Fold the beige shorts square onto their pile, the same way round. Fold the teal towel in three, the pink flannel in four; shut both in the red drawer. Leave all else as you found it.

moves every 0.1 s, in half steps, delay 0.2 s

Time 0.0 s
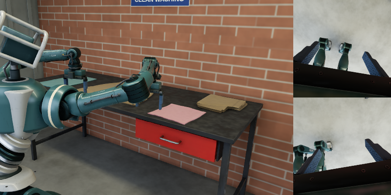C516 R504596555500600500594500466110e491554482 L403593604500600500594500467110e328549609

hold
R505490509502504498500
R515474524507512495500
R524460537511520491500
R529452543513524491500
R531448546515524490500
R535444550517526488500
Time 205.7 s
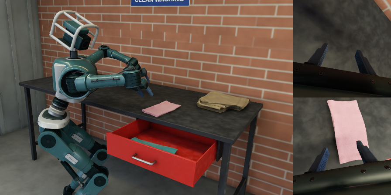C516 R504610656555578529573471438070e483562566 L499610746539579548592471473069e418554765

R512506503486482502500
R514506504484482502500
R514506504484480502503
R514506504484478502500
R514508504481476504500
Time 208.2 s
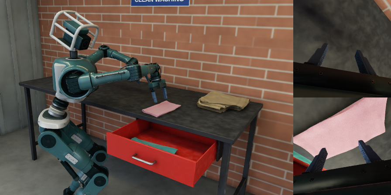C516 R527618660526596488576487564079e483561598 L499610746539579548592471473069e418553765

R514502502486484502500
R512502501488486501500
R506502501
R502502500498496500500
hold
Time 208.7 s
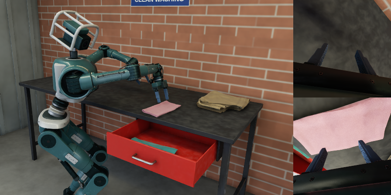C516 R531619661526594479564499577079e481563606 L499610746539579548592471473069e418553765

hold
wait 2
R500508502
R500516502
R500522502
R502524502
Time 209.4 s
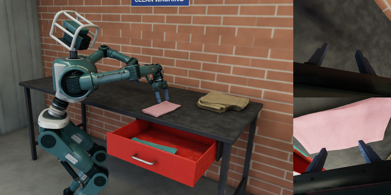C516 R532620661527594479563500578079e481563607 L499610746539579548592471473069e418553765

R502528504
R502530504e499510510
R500528502
R500524502
R500522502
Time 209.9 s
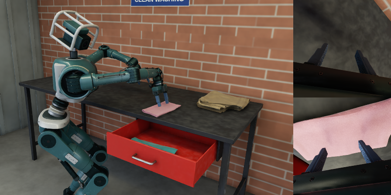C516 R532627662527594478563500578079e481567608 L499610746539579548592471473069e418553765

R500520502
hold
R500504502
hold
hold
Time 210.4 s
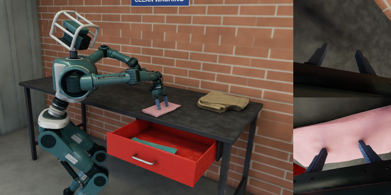C516 R532632662527594478563500578079e481569609 L499610746539579548592471473069e418553765

R500506500
R500508500
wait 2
R500508500500500502490
R500508500500500502490
hold
R500506500500500500503
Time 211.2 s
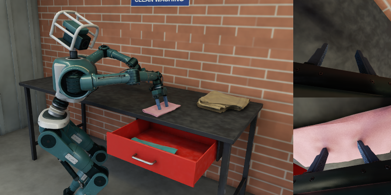C516 R532633662527594478563500578074e481570609 L499610746539579548592471473069e418553765

R500506500500500500494
hold
hold
hold
R500508498500500502490
R500508498500500502490
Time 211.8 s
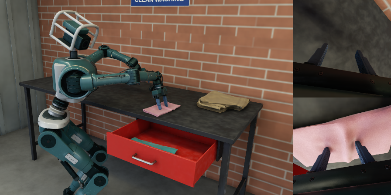C516 R532632662527594478563500578064e481570609 L499610746539579548592471473069e418553765

hold
R498508500500500500503
R498508500500500500494
R500506498500500502490
hold
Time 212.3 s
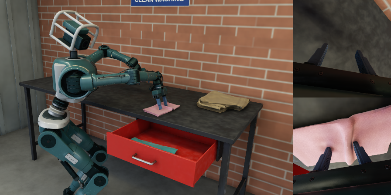C516 R532633662527594479563500578057e481570609 L499610746539579548592471473069e418553765

R500508500500500500503
R500508500500500500500
R500506498500500502490
R500508498500500502490
hold
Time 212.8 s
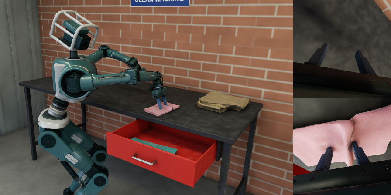C516 R532633662527594479563499578050e481570609 L499610746539579548592471473069e418553765

hold
R500508500500500500493
hold
hold
hold
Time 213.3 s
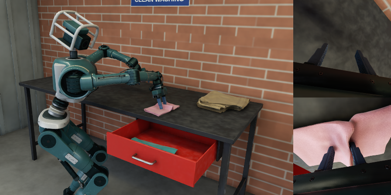C516 R532633662527594479563499578039e481570609 L499610746539579548592471473069e418553765

R498506498500500502490
R498506498500500502490
hold
R500508500500500500503
R500508500500500500494
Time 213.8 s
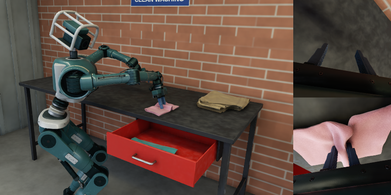C516 R532633662527594479563500578024e481570609 L499610746539579548592471473069e418553765

hold
hold
hold
R498508498500500502490
R498508498500500502490
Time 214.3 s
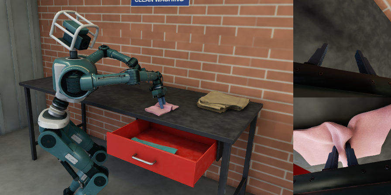C516 R532633662527594479563499578019e481570609 L499610746539579548592471473069e418553765

hold
hold
R500508498500500500493
R500508498500500500493
R498510500500500502494
R498510500500500502494
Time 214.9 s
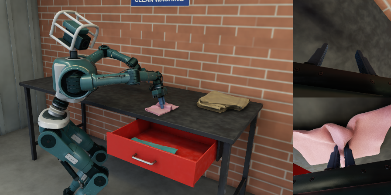C516 R532632662527594479563499578011e481570609 L499610746539579548592471473069e418553765

R498508500500500502495
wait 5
R498500500
R498490500
R500480500
R500472500
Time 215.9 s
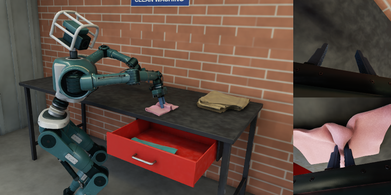C516 R532632662527594479563500578011e481570609 L499610746539579548592471473069e418553765

R500468500
R500466500
R500464500
R500464500
R500464500
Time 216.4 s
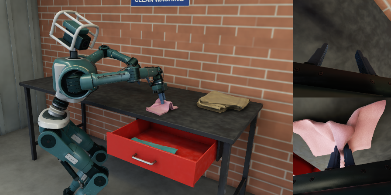C516 R532624662526594479563500578010e481566609 L499610746539579548592471473069e418553765

R502462498e496474504
R500462500
R500462500
R500462498
R500462496
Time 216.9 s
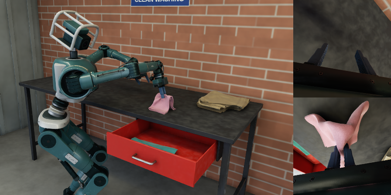C516 R532613662526594479563500578010e480560609 L499610746539579548592471473069e418553765

R501466494
R501468494
R501468494
R499470494
R498474496
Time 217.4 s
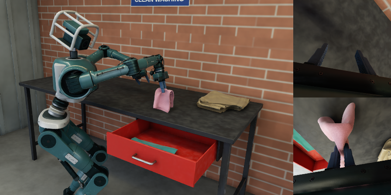C516 R532604661526594479563500578010e479556608 L499610746539579548592471473069e418553765

R500478496
R500488498
hold
hold
hold
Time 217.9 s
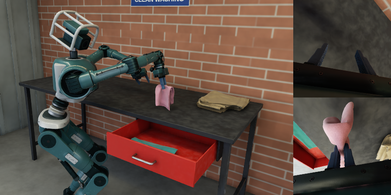C516 R532598660526594479563500578010e479553607 L499610746539579548592471473069e418553765

hold
hold
hold
hold
hold
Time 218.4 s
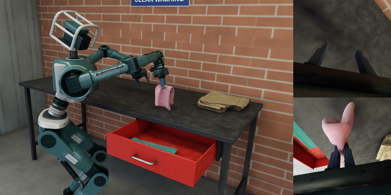C516 R532598660526594479563500578010e479553608 L499610746539579548592471473069e418553765

hold
hold
hold
hold
hold
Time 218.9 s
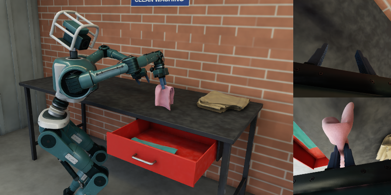C516 R532598660526594479563500578010e479553608 L499610746539579548592471473069e418553765

hold
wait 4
R508498485500500498500
R515498470
R520498462502500498500
R520498462504498498500e508492461
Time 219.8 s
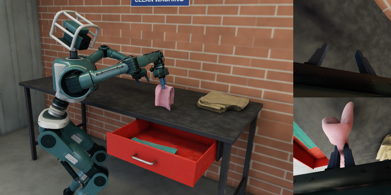C516 R532598659527594479563500578010e479553606 L499610746539579548592471473069e418553765

R522498460e504490460
R523496458502500498500
R523498456502500496500
R523498454504498496500
R524498450
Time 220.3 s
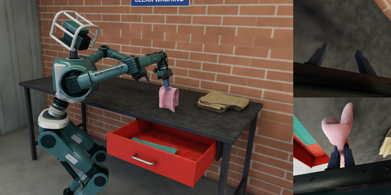C516 R538598649528594481562497578010e481551596 L499610746539579548592471473069e418554765

R526498449504498498500
R526498449504498496500
R524498446
R524500446504500496500
R526500445504498496500e497498453
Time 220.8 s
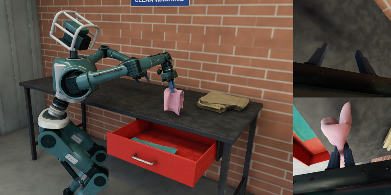C516 R545597634531594484561493579010e482552583 L499610746539579548592471473069e418554765

R527498441504498496500
R525498440504498496500
R525500440504498496500
R525500438505498494500
R525500436505498494500
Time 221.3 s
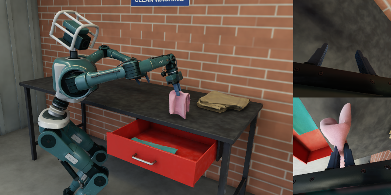C516 R551597620533594488560489579010e482553571 L499610746539579548592471473069e418553765

R525500436504498496500
R526502432506498497500e488504458
R526504426507498495500
R524504426507498495500
R524508428504498496500
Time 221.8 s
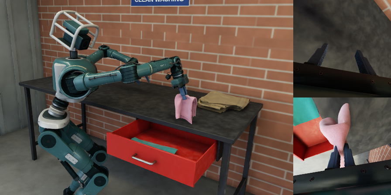C516 R558597600537593492558484580010e479555559 L499610746539579548592471473069e418554765

R524510430504500496500
R519510434507500495500
R516510441507498495500
R514514445505498494500
R509520457507498495500e489510473
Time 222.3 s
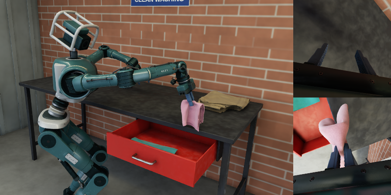C516 R565599581540592497556478579010e476559549 L499610746539579548592471473069e418554765

R506526462509498495500
R503540468509500493500
R501556472509500493500
R502562478509500493500
R502562486511500493500
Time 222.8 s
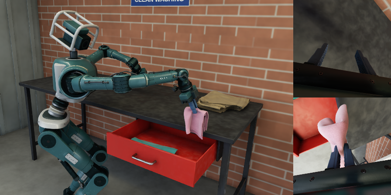C516 R567605569544590503554471579010e472563541 L499610746539579548592471473069e418554765

R502560496511500493500
R504558504511500493500
R505554509511500493500e498522496
R507550509511500493500
R507548511511500493500
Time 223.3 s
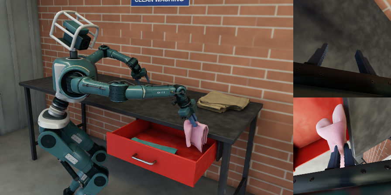C516 R568622566549587510552461576010e470572536 L499610746539579548592471473069e418554765

R509546513511500493500
R508542515509500493500
R510538517507500495500
R512534517507500495500
R512530517507500495500
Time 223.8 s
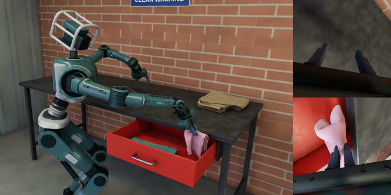C516 R570637569554582519549451572010e470579536 L499610746539579548592471473069e418553765

R507518511
hold
hold
hold
hold
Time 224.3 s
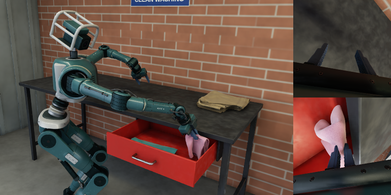C516 R572643572556580522548447570010e471583539 L499610746539579548592471473069e418553765

hold
hold
hold
hold
hold
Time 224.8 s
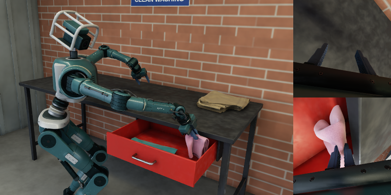C516 R572643572556580522548447570010e471583539 L499610746539579548592471473069e418553765

hold
hold
hold
hold
hold
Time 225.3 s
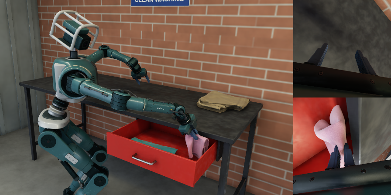C516 R572643572556580522548447570010e471583539 L499610746539579548592471473069e418553765

R503506508504500498500
R506514515506500497500
R504518515507502495500
R501518506
R496522498
R493522489500500500500
R488516481498500502500
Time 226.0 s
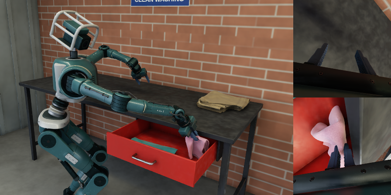C516 R573646575558578524547444568010e471585540 L499610746539579548592471473069e418553765

R485510476496500504500e493492487
R481508474496500504500
R481506472496500504500
R479508470493500505500
R479508472493498505500
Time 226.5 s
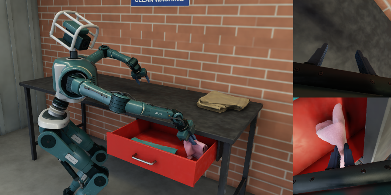C516 R570650570557579522548446569010e469585537 L499610746539579548592471473069e418554765

R479510470491500505500
R479514470491500507500
R479516470489500509500
R479518472489500509500
R483520474489500507500
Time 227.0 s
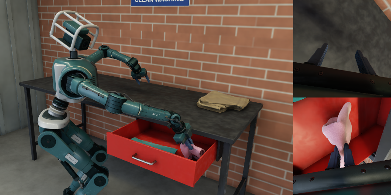C516 R564653563553583517550453573010e466584533 L499610746539579548592471473069e418554765

R485520474489500507500
R485520476487500509500
R484520480489500509500
R488520483489500507500
R488520481489500507500
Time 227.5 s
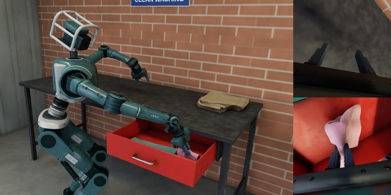C516 R559658554547588507553465577010e465584532 L499610746539579548592471473069e418554765

R488520483489500507500
R488518483491500507500
R488518483491500507500
R490516485491500505500
R491512489491500505500
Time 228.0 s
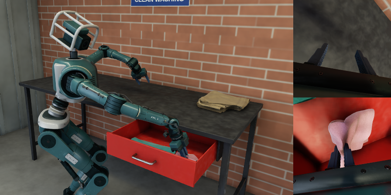C516 R556664550541591499555476580010e466585532 L499610746539579548592471473069e418554765

R491510489491500505500
R493508489491500505500e505494507
R495508491493500505500
R496504496
hold
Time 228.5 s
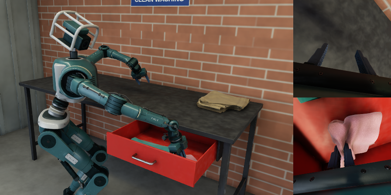C516 R553667546537593493556484581010e466585533 L499610746539579548592471473069e418554765

R500500498
hold
hold
R498498500500500500510
R498498498500500500522
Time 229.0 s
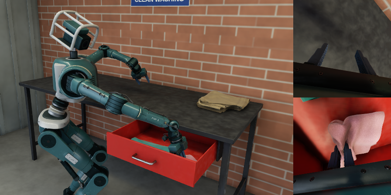C516 R553668545535593491556486582010e467585534 L499610746539579548592471473069e418553765

R498496496
R498496496500500500522
R498494498
R498490498500500500514
R496488496
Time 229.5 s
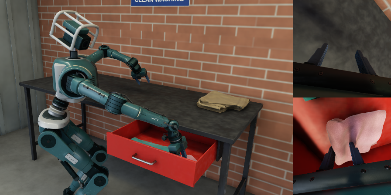C516 R552667545536593492556486582040e466585533 L499610746539579548592471473069e418553765

R496486496500500500507
R498480496
R498472496
R498466498
R498462500
